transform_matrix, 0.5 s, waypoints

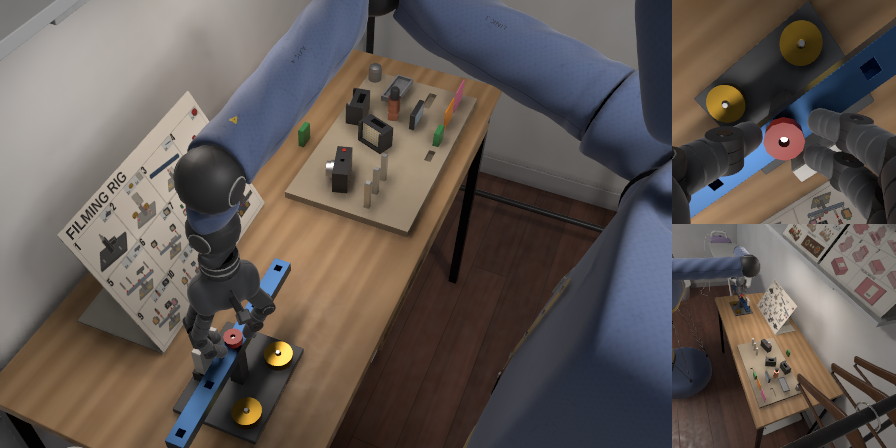R 586 169 147, 0 0 -100, 41 91 0, 33, tips 0 -28 177, 15 27 178, -15 27 178. Base. Camera 21 590 1156, 43 -52 -73, -77 -64 0
matrix: -0.911 0.413 -0.001 0.586 0.413 0.911 -0.002 0.169 0.000 -0.003 -1.000 0.147; gripper: 0.033; thumb: 0.000 -0.028 0.177; index: 0.015 0.027 0.178; middle: -0.015 0.027 0.178
base: 0.000 0.000 0.000

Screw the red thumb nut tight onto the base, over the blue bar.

matrix: -0.868 -0.496 0.000 0.588 -0.496 0.868 -0.002 0.168 0.001 -0.001 -1.000 0.146; middle: -0.015 0.028 0.178
